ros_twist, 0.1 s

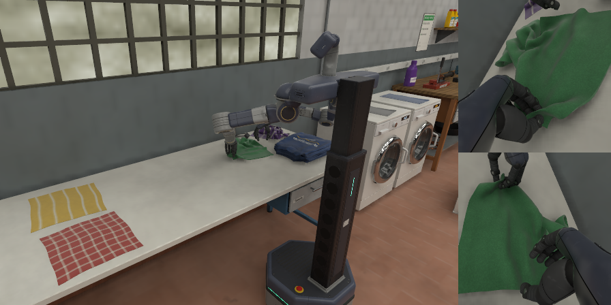R 537 -94 883, -4 -5 -100, 68 73 -7, 42, tips 15 19 124, 21 75 126, 4 75 125, -13 75 122, -28 78 109. L 541 146 828, 2 -2 -100, -71 71 -3, 1, tips 17 -43 122, 21 -60 125, 4 -58 125, -13 -54 121, -28 -56 109. Base. Camera -828 1268 1611, 72 -57 -40, -62 -78 0

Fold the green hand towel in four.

right_twist: {linear: {x: -0.027, y: 0.049, z: -0.002}, angular: {x: 0.23, y: -0.20, z: -0.17}}
right_gripper: {position: 0.051}
right_thumb: {thumb_x: 0.000, thumb_y: -0.034, thumb_z: 0.000}
right_index: {index_x: 0.000, index_y: 0.027, index_z: 0.000}
right_middle: {middle_x: 0.000, middle_y: 0.032, middle_z: 0.000}
right_ring: {ring_x: 0.000, ring_y: 0.033, ring_z: 0.000}
right_little: {little_x: -0.001, little_y: 0.032, little_z: 0.004}
left_twist: {linear: {x: 0.001, y: 0.082, z: 0.003}, angular: {x: 0.00, y: 0.00, z: 0.00}}
left_gripper: {position: 0.000}
left_thumb: {thumb_x: 0.000, thumb_y: 0.000, thumb_z: 0.000}
left_index: {index_x: 0.000, index_y: 0.000, index_z: 0.000}
left_middle: {middle_x: 0.000, middle_y: 0.000, middle_z: 0.000}
left_ring: {ring_x: 0.000, ring_y: 0.000, ring_z: 0.000}
left_little: {little_x: 0.000, little_y: 0.000, little_z: 0.000}
cmd_vel: {linear: {x: 0.000, y: 0.000}, angular: {z: 0.00}}
